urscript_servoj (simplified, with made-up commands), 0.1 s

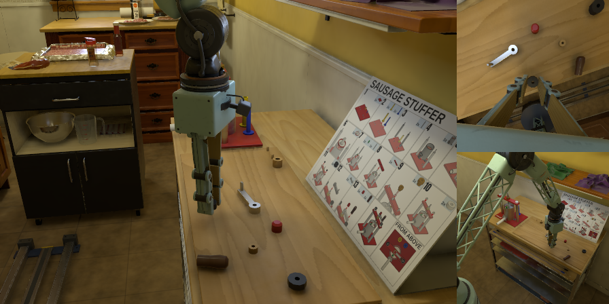R joints 15 39 109 0 31 -166, 735 -194 933, 0 -1 -100, -49 -87 0, 29. Torso joints 147. Base. Camera 656 -946 1378, 14 90 -41, 99 -16 -1
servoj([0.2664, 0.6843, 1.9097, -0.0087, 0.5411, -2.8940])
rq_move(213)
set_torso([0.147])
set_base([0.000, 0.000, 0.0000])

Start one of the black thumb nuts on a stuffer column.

servoj([0.2252, 0.6320, 1.8935, -0.0091, 0.6177, -2.8935])
rq_move(255)
set_base([0.000, 0.000, 0.0001])
